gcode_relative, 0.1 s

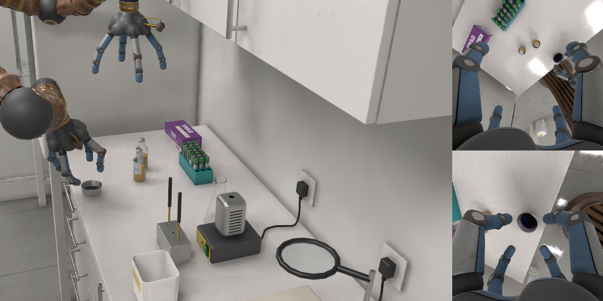R 507 -145 100, 32 7 -94, -81 54 -23, 92, tips 0 -56 179, 56 0 179, 0 56 179, -57 0 178. L 692 -22 380, 0 0 -100, 0 -100 0, 195, tips 0 110 179, 110 0 179, 0 -110 179, -110 0 179. Camera 278 -1676 904, 38 82 -43, 92 -40 6

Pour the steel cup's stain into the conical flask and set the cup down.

T1 G91 G1 X3.1 Y0.0 Z-8.4 A0.2 B-0.2 C0.0 S83.8
T1 M100 (thumb) 0.0 1.0 0.0
